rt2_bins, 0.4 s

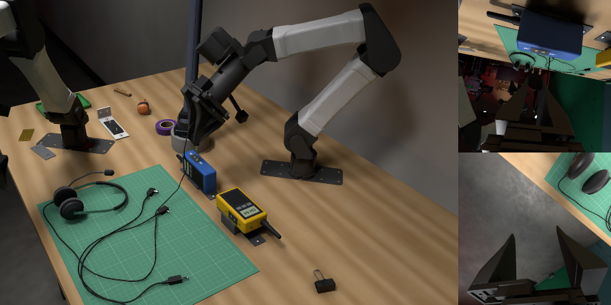R 397 -297 915, -4 1 -100, -4 100 1, 75. L 149 56 917, 56 -55 -63, 70 72 0, 21. Camera 1012 304 1456, -82 -16 -54, -20 98 2

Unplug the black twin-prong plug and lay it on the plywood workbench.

0 128 128 128 128 128 128 0 126 133 126 131 136 136 218
